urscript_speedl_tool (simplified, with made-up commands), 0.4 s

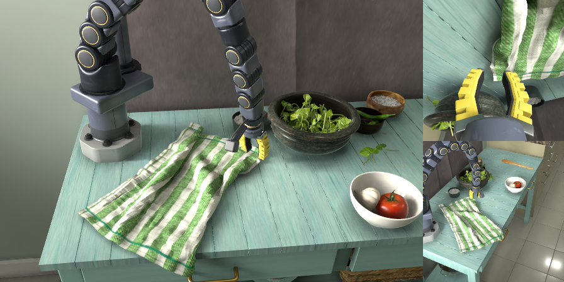R 107 608 812, 12 98 18, -77 -2 64, 30. Camera 669, 0 58 81, 100 0 0

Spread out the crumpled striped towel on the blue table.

speedl(in_tool([-0.003, -0.001, 0.092, 0.00, -0.03, -0.17]), a=5)
rq_move(174)
